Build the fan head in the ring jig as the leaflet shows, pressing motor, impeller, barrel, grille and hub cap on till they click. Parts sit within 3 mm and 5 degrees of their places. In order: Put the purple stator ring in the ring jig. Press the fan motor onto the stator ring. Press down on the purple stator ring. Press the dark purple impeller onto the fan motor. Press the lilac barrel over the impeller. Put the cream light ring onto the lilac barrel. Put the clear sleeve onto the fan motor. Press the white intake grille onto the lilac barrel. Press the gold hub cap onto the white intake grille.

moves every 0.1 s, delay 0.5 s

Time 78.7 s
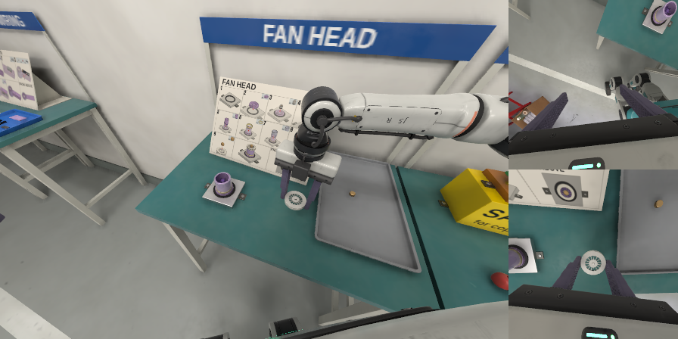C545 R525601321501600499586499450059e600531301 L401550272500600500599500517128e378494202 E490545

R450497520
R451498520
R456500519
R470505513
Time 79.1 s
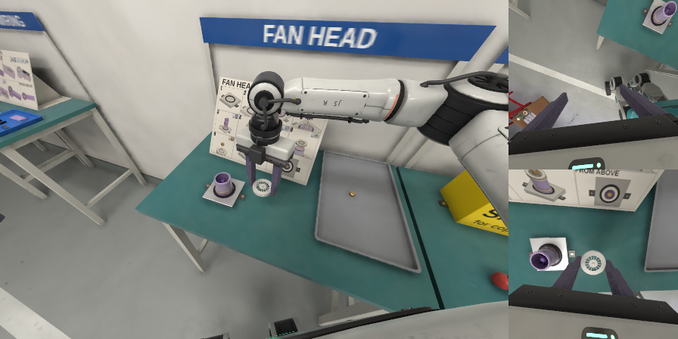C545 R503598330501600499586499450059e578530310 L401550272500600500599500517128e378494202 E490545

R484508508
R494506505
hold
hold
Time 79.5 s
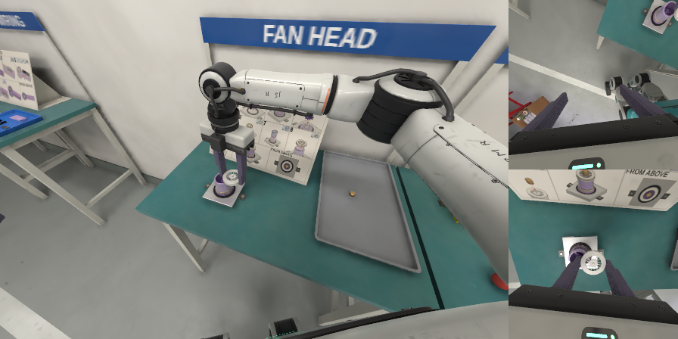C545 R481596338501600499586499450059e553530312 L401550272499600500599501517128e378494202 E490545

hold
R500502499506500496500
R500503499512500493500
R500502500
